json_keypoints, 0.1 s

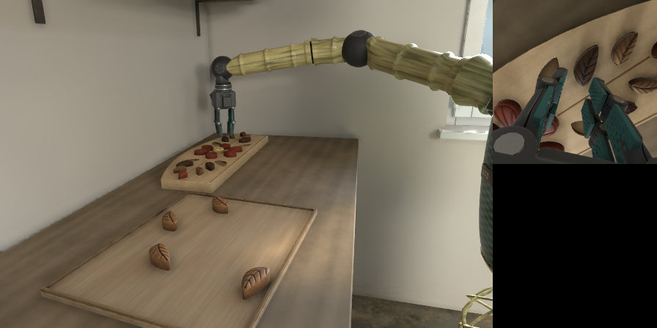R 916 -579 77, 1 1 -100, -83 -56 -1, 31. Base. Camera 466 766 362, 25 -92 -29, -97 -26 -2
{"arm": {"points": [914.9, -579.8, 197.4, 936.8, -564.7, 77.6, 894.4, -593.0, 77.2]}, "base": [0.0, 0.0, 0.000]}

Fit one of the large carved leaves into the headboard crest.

{"arm": {"points": [898.3, -524.4, 210.7, 924.9, -505.6, 91.0, 872.7, -541.1, 90.4]}}
